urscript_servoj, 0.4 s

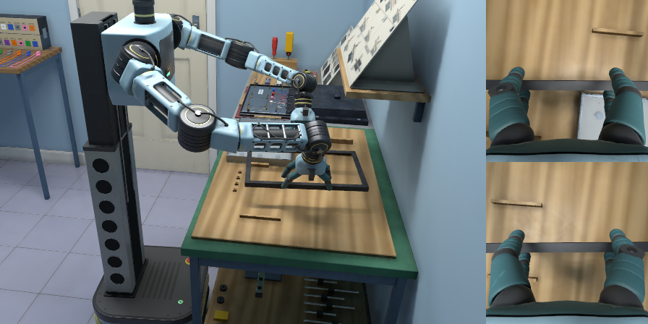R joints 60 42 -61 61 96 -80 9, 570 -252 101, -1 49 -87, 100 1 0, 112, tips 19 -66 131, 19 67 131, -19 67 131, -19 -66 131. L joints 69 14 -78 59 -88 65 -141, 567 -28 101, 1 -49 -87, -100 -1 0, 112, tips 19 66 131, 19 -66 131, -19 -66 130, -19 66 131. Torso joints 734. Base. Camera 438 -1411 777, -4 88 -47, 100 6 2
servoj([1.0529, 0.7403, -1.0621, 1.0571, 1.6829, -1.4045, 0.1608]) # right
rq_move(0) # right
set_thumb([0.019, -0.066, 0.131]) # right
set_index([0.019, 0.067, 0.131]) # right
set_middle([-0.019, 0.067, 0.131]) # right
set_ring([-0.019, -0.066, 0.131]) # right
servoj([1.2068, 0.2363, -1.3657, 1.0298, -1.5418, 1.1330, -2.4648]) # left
rq_move(0) # left
set_thumb([0.019, 0.066, 0.131]) # left
set_index([0.019, -0.066, 0.131]) # left
set_middle([-0.019, -0.066, 0.130]) # left
set_ring([-0.019, 0.066, 0.131]) # left
set_torso([0.734])
set_base([0.000, 0.000, 0.0000])

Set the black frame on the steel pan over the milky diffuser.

servoj([1.0505, 0.7382, -1.0607, 1.0645, 1.6872, -1.4002, 0.1693]) # right
set_index([0.019, 0.066, 0.131]) # right
set_middle([-0.019, 0.065, 0.132]) # right
set_ring([-0.019, -0.064, 0.132]) # right
servoj([1.2041, 0.2347, -1.3642, 1.0346, -1.5408, 1.1248, -2.4608]) # left
set_thumb([0.019, 0.066, 0.132]) # left
set_middle([-0.019, -0.066, 0.131]) # left
set_base([-0.008, -0.006, 0.1740])
